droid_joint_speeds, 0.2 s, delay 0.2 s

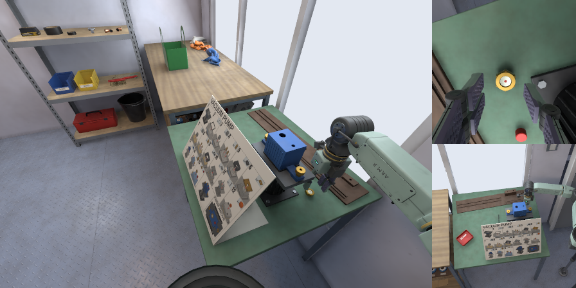R joints 92 93 -87 99 -87 93 4, 610 -349 59, 0 1 -100, -6 100 1, 48. Torso joints 609. Base. Head 0 42. Camera 240 0 586, 74 0 -67, 0 -100 0

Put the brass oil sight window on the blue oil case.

[0.00, -0.07, -0.12, 0.06, -0.13, -0.10, 0.13, 0.60, -0.001, 0.000, 0.000, 0.00, 0.00, 0.00]
